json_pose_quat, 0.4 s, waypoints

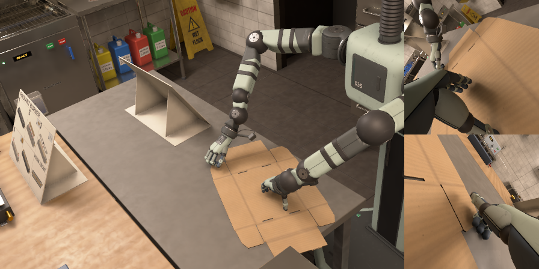R 548 -299 -11, 16 2 -99, 98 15 16, 0, tips 54 80 67, 19 56 82, 4 57 85, -11 55 83. L 495 -1 15, -1 -8 -100, 7 99 -8, 81, tips 12 11 102, 18 -89 104, 3 -90 105, -11 -90 102. Base. Camera 1104 931 1090, -31 -76 -58, -87 46 -14
{"right": {"position": [0.548, -0.299, -0.011], "rotation": [0.054, 0.648, 0.758, 0.057], "gripper": 0.000, "thumb": [0.054, 0.080, 0.067], "index": [0.019, 0.056, 0.082], "middle": [0.004, 0.057, 0.085], "ring": [-0.011, 0.055, 0.083]}, "left": {"position": [0.495, -0.001, 0.015], "rotation": [0.001, -0.036, -0.999, 0.041], "gripper": 0.081, "thumb": [0.012, 0.011, 0.102], "index": [0.018, -0.089, 0.104], "middle": [0.003, -0.090, 0.105], "ring": [-0.011, -0.090, 0.102]}, "base": [0.000, 0.000, 0.000]}

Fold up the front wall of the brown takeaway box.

{"right": {"position": [0.592, -0.286, -0.017], "rotation": [0.043, 0.594, 0.802, 0.051], "index": [0.018, 0.057, 0.082], "middle": [0.005, 0.059, 0.088], "ring": [-0.010, 0.055, 0.082]}, "left": {"position": [0.495, -0.002, 0.012], "rotation": [0.003, -0.036, -0.998, 0.045], "gripper": 0.073, "thumb": [0.013, 0.003, 0.105], "middle": [0.003, -0.089, 0.106]}, "base": [0.001, 0.000, 0.000]}
